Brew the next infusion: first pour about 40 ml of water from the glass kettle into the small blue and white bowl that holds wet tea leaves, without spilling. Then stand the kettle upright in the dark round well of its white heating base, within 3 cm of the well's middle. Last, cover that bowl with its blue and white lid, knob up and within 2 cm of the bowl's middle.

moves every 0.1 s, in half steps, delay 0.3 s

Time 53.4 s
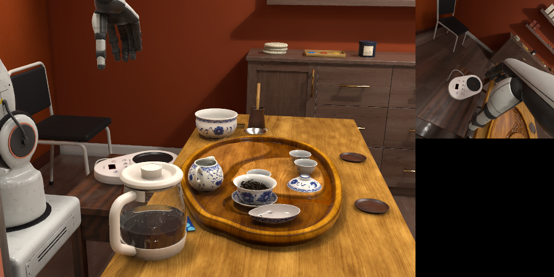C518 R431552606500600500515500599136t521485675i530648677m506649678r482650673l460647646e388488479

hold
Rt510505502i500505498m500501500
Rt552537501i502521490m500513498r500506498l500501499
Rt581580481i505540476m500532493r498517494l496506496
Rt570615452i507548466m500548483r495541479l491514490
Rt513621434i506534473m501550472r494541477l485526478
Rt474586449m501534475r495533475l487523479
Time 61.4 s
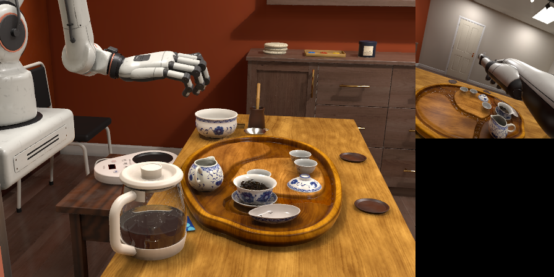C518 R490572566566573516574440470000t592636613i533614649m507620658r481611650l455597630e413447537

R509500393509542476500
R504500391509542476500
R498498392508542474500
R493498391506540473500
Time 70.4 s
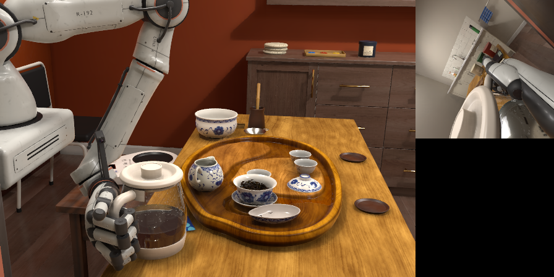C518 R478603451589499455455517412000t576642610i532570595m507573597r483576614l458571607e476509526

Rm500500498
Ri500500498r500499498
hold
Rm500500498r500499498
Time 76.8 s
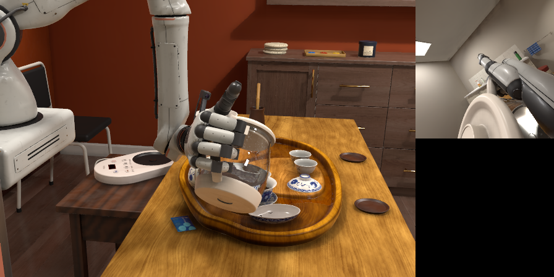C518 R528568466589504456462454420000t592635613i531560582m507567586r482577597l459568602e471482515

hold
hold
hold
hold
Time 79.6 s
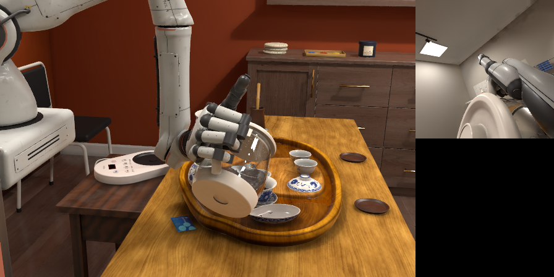C518 R530568472588505453468434432000t592635613i531560582m507566585r482576596l459567600e472487517

hold
R497496499502502505500r500500499
Rl500500499
R496496500504500505500
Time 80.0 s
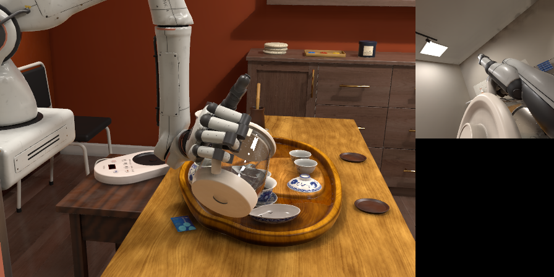C518 R530568472588505453468434432000t592635613i531560582m507566584r482576596l459566600e472487518

hold
hold
Rr500500499l499500499
hold
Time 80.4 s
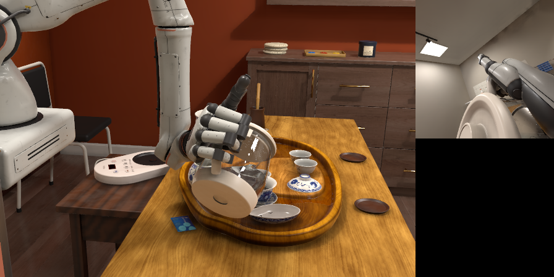C518 R530568471588505453467434432000t592635613i531560582m507566584r482576596l460566600e473488517

hold
Rl500500499
R497494497508500503500
R491490491515500500500
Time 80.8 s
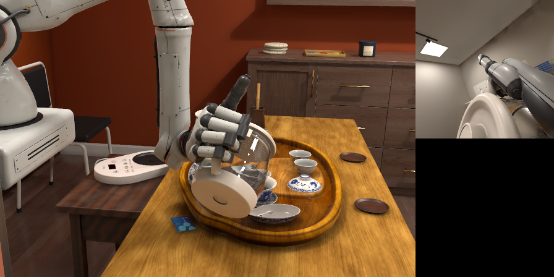C518 R530568471588505453467434432000t592635613i531560582m507566584r482575596l459566600e472488517

R488488483523500497500
R482490475529502491500
R480490474535502489500
R476488476539500489500
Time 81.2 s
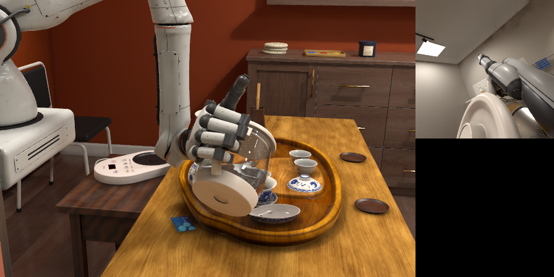C518 R529567469588505453465441427000t592635613i531560582m507566584r482575596l459566600e471485517

R473486479539498489500
R469484483539498489500
R468484488539498489500
R467486490540498491500
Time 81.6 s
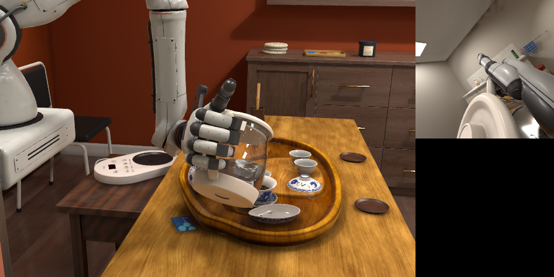C518 R525566464590504456460464416000t592635613i531560582m507566584r482575596l459566599e468477515

R468490497540498491500
R466492508539496489500r500500498
R467496530537494490500
R465498564534492494500
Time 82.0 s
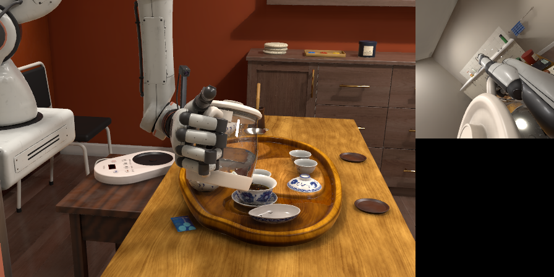C518 R518564462591505459460492409000t592635613i531560582m507566584r482576596l459566599e460466514

R466500592528492499500
R471500603520492500500
R477500602514490502500
R479500606512490503500
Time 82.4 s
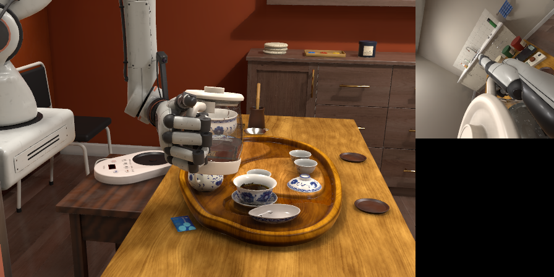C518 R511564475594504466466512407000t592635613i531560582m507566584r482576595l459566599e451460523

R479500606511490504500
R478500604510490502500
R478500604512490501500
R480500603512490503500
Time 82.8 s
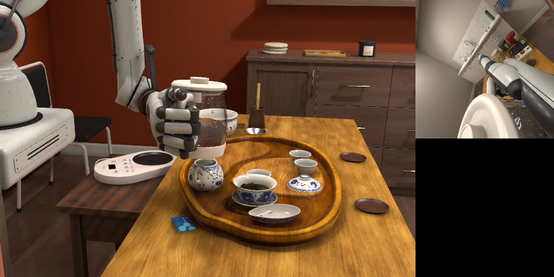C518 R506565499596505472472516405000t592635613i531560582m507566584r482576595l459566599e441460536

R480500603511490504500
R480502603511490504500
R481504605512488503500
R481504605511488504500
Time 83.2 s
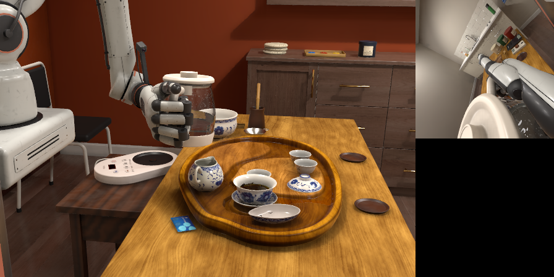C518 R501566522597504478478518404000t592635613i531560582m507566584r482576595l459566599e432463547

R481502605511490504500
R481504605511490504500
R482504602511488504500
R481506605511488504500
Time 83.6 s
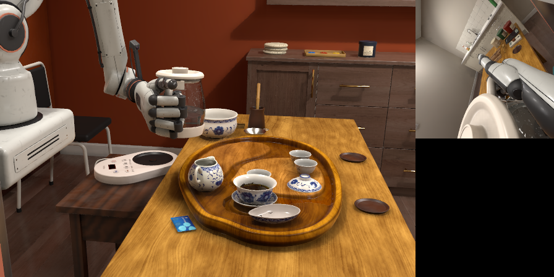C518 R497568546599504485484521403000t592635613i531560582m507566584r482576595l459566599e424467556

R481504605511488504500
R483506604511488504500
R482506602509488505500
R481508605509486505500
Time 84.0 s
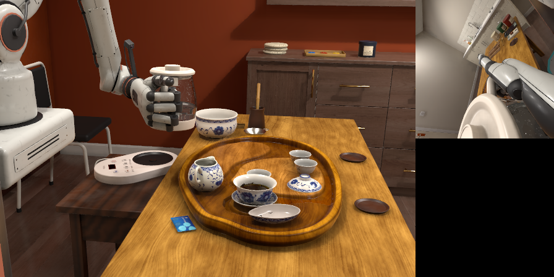C518 R492571569600504492491522403000t592635613i531560582m507566584r482576595l459566599e417473563

R483508604511486506500
R483506606510486507500
R483506604510488507500
R482508602509488505500
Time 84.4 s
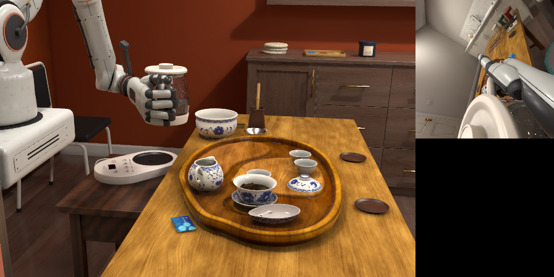C518 R488574592600503500499524403000t592635613i531560581m507566584r482576595l459566599e412482570

R481508605509486505500
R481510605510486507500
R482512602510488507500
R484514592510490507500
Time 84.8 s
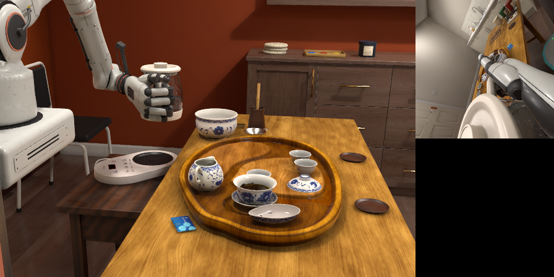C518 R484577616600503507506525403000t592635613i531560582m507566584r482576595l459566599e408494576

R486514581507490506500
R488514567507490506500
R490512552
R494506540
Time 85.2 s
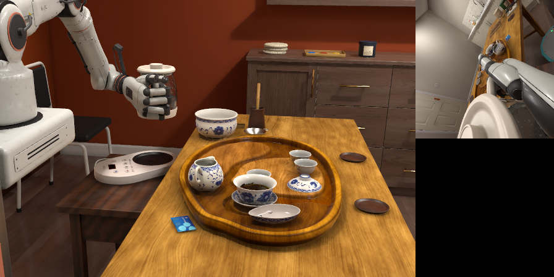C518 R479581636599503512511526404000t592635613i531560581m507566584r482576595l459566599e404512580

R494502527
R499498513
hold
R503492501
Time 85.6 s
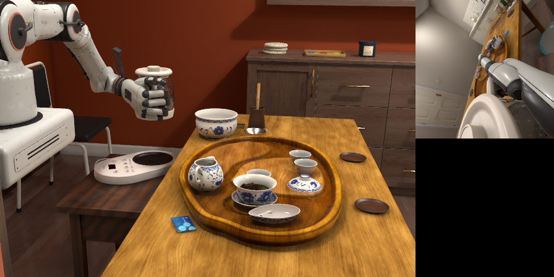C518 R477585645599503514512527404000t592635613i531560581m507566584r482576595l459566599e402525581

R500492500508498508500
R500494500509498509500
hold
hold
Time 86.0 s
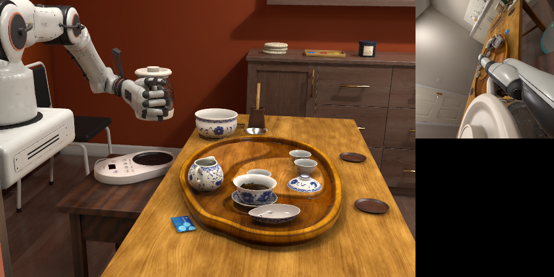C518 R477585646599502515514527405000t592635613i531560581m507566584r482576595l459566599e402525581

R503492488
R506490473506502508500
R509486457506504508500
R512484442506506508500
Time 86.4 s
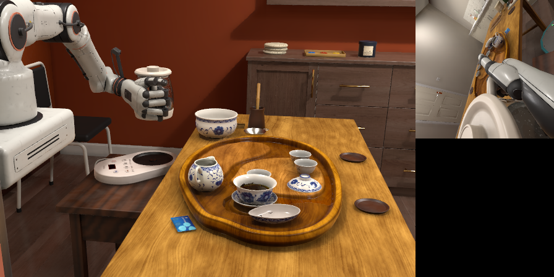C518 R478585645599503516514527405000t592635613i531560581m507566584r482576595l459566599e402522581

R514482428506508508500
R516482417506510508500
R519480404506512508500
R520478402504514509500
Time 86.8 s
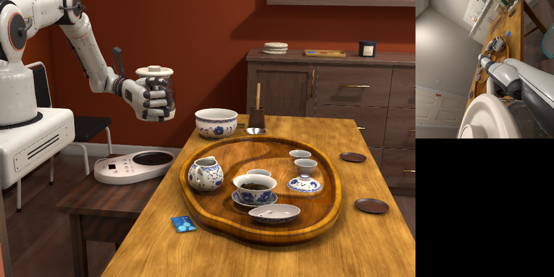C518 R480583633599503513512527404000t592635613i531560581m507566584r482576595l459566599e404508580

R519478400504514509500
R519480400506512508500
R519480400505512507500
R519480400505514507500
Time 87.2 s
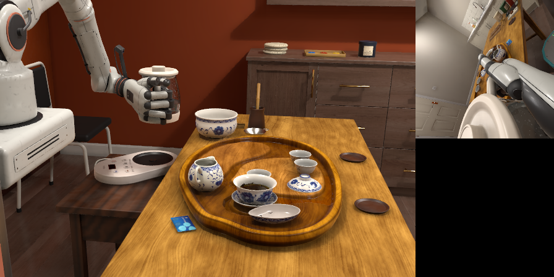C518 R484579612600504507506525403000t592635613i531560581m507566584r482576595l459566599e408493575

R520480402505514507500
R519480400505514507500
R518480398505514507500
R518480398505514507500
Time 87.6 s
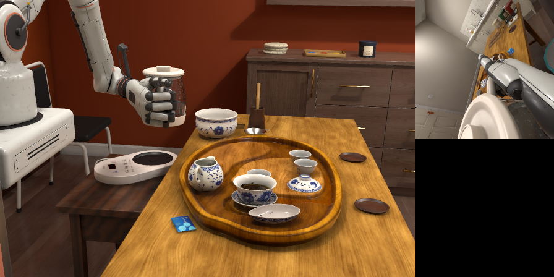C518 R489575590600504501500524403000t592635613i531560581m507566584r482576595l459566599e413482570

R519482400506512508500
R519482400505512507500
R518482398505512507500
R516484399505512507500
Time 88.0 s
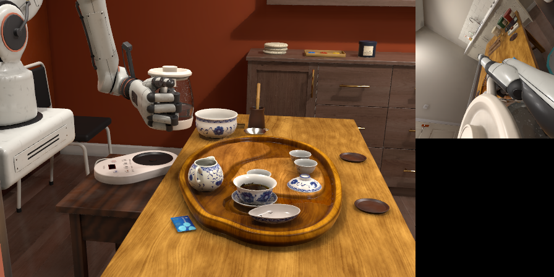C518 R493572568600505494493523403000t592635613i531560581m507566584r482576595l459566599e418473563

R517486401505512507500
R518486398505512507500
R520486397503512507500
R518486398503512507500
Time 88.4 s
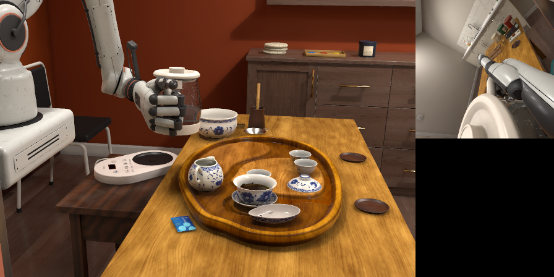C518 R498569546599505487487521403000t592635613i531560581m507566584r482576595l459566599e424467556

R516486399505512507500
R518486398504512505500
R518488398502512505500
R519490400503512507500
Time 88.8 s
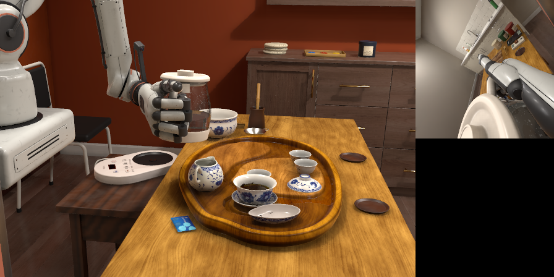C518 R502567524598505481480518404000t592635613i531560581m507566584r482576595l459566599e432463547

R518490398505512507500
R518490398505510507500
R516490399502510505500
R517490401502512505500
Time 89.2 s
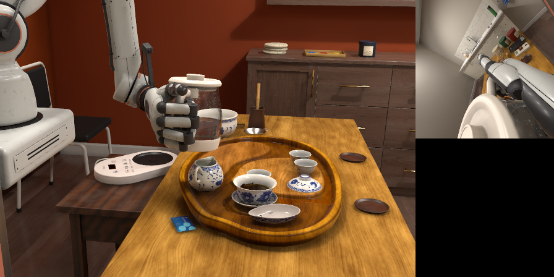C518 R507565502596505474473515405000t592635613i531560581m507566584r482576595l459566599e441461537

R520490402501512508500
R522490403500512509500
R524492411491512510500
R529496426482512514500
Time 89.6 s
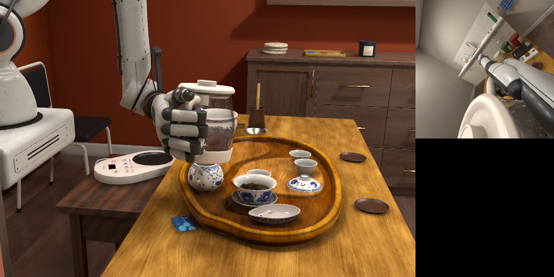C518 R512564480595506468468511406000t592635613i531560581m507566584r482576595l459566599e449460524

R528502455477512517500
R527506482477510517500
R527508497477508517500
R524510500477506517500
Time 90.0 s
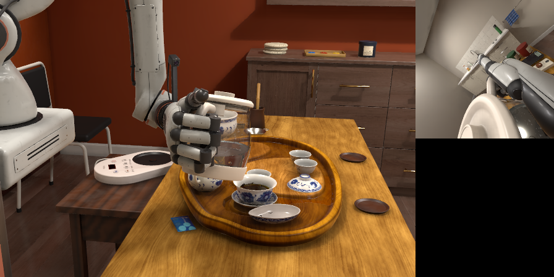C518 R519564464592506460461492408000t592635613i531560581m507566584r482576595l459566599e459465515

R519510504479504518500
R514508507482502514500
R510504509488500512500
R506504508491500510500
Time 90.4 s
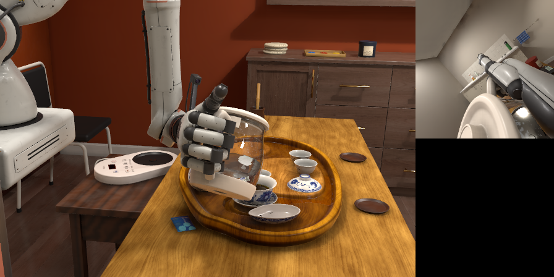C518 R524567464589507455460467415000t592635613i531560581m507566584r482576595l459566599e467476515

R503500507495500509500
R501498506499500507500
R500498504502500505500
hold
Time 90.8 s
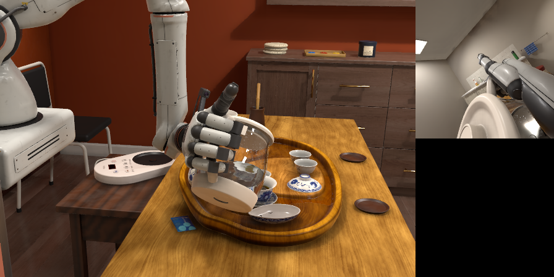C518 R526569465588507453461454420000t592635613i531560581m507566584r482575595l459566599e470482516

hold
R496494500
R496494500505500502500
hold
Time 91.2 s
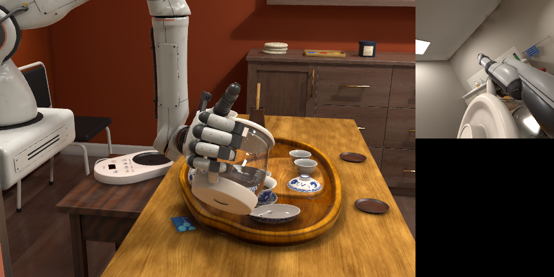C518 R527569466588506453462453421000t592635613i531560581m507566584r482575595l459566599e470483516

hold
hold
hold
hold
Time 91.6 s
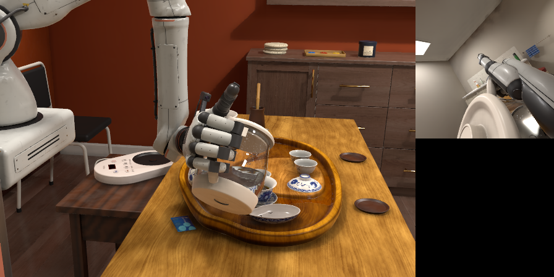C518 R527569466588505453461453421000t592635613i531560581m507566584r482575595l459566599e471483516

hold
hold
hold
hold
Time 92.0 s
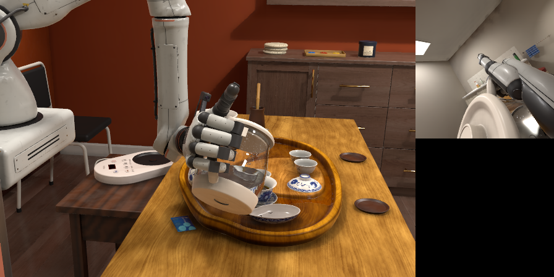C518 R527569466588505453461453421000t592635613i531560581m507566584r482575595l459566599e471483516

hold
hold
hold
hold
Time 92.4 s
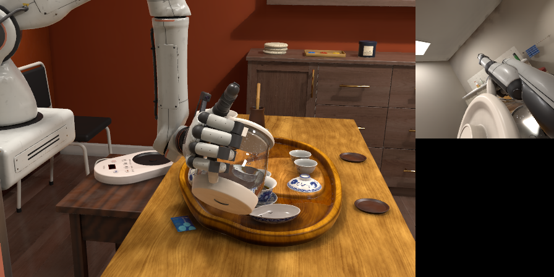C518 R527569466588505453461453421000t592635613i531560581m507566584r482575595l459566599e471483516

hold
hold
hold
hold
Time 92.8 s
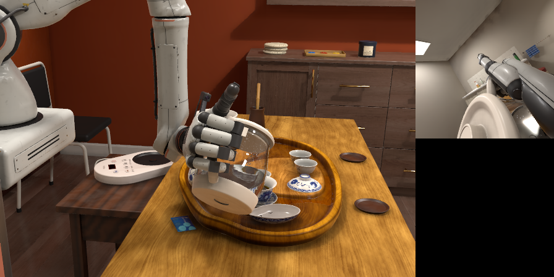C518 R527569466588505453461453421000t592635613i531560581m507566584r482575595l459566599e471483516

R499492503501498506500
R503490507493496510500
R505492511490498511500
R504492514490500511500
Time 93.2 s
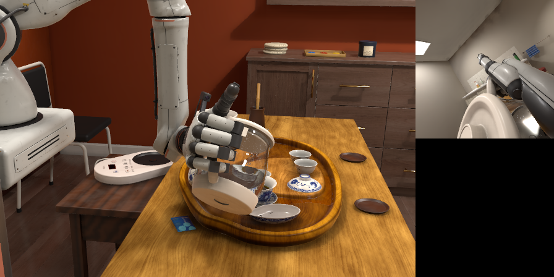C518 R527569466589505454462451421000t592635613i531560581m507566584r482575595l459566599e471483516

R504492514491500510500
R504492514493498510500m500501498l500500499
R503494512493498510500
R501494508495500509500
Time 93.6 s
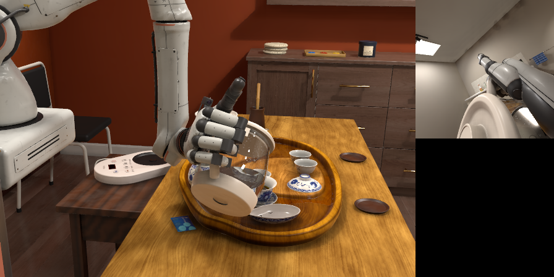C518 R528568469589505454466441427000t592635613i531560581m507566584r482575595l459566599e472485516

R501494506499500507500l500500499
R500496504501500506500m500501498
hold
Rr500500498l500500499
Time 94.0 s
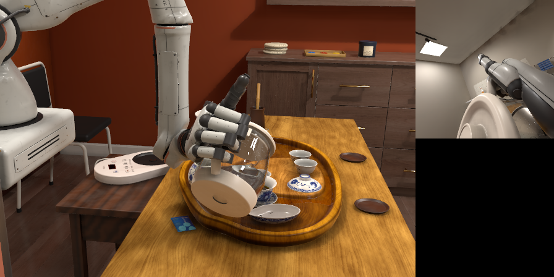C518 R530567471589505454468435431000t592635613i531560581m507566584r482575595l459565599e472487517

R496494500
hold
hold
Rm500501498r500500498l499500499
